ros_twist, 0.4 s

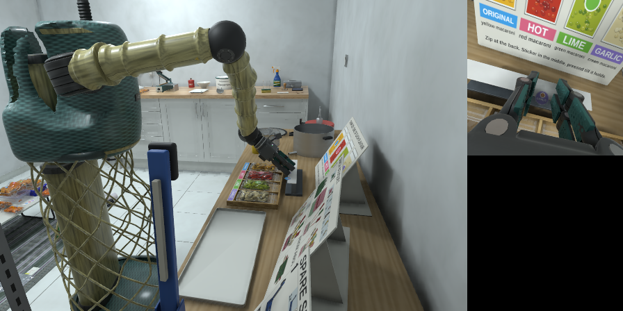R 814 -23 87, 73 -14 -67, -20 -98 0, 34. Camera 610 -1231 599, -2 94 -35, 100 1 -4

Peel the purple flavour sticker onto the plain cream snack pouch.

twist: {linear: {x: 0.001, y: 0.000, z: -0.002}, angular: {x: -0.01, y: 0.00, z: 0.00}}
gripper: {position: 0.023}
